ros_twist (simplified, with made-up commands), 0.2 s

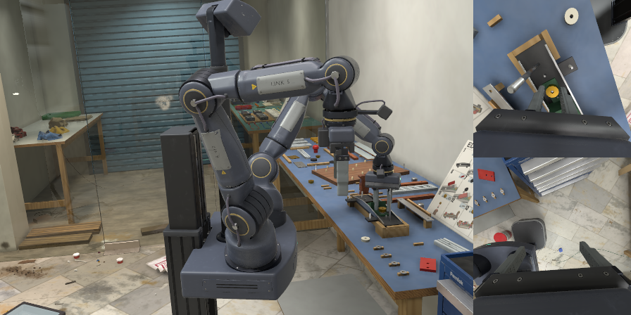R 289 -369 1213, 0 0 -100, 0 -100 0, 110. L 471 237 929, 0 0 -100, -95 33 -1, 31. Base. Camera 228 -1295 1499, -16 96 -24, 99 15 -6

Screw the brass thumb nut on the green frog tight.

right_twist: {linear: {x: 0.000, y: 0.000, z: 0.000}, angular: {x: 0.00, y: 0.00, z: 0.00}}
right_gripper: {position: 0.110}
left_twist: {linear: {x: -0.002, y: -0.001, z: 0.000}, angular: {x: 0.00, y: 0.00, z: 2.06}}
left_gripper: {position: 0.031}
cmd_vel: {linear: {x: 0.000, y: 0.000}, angular: {z: 0.00}}
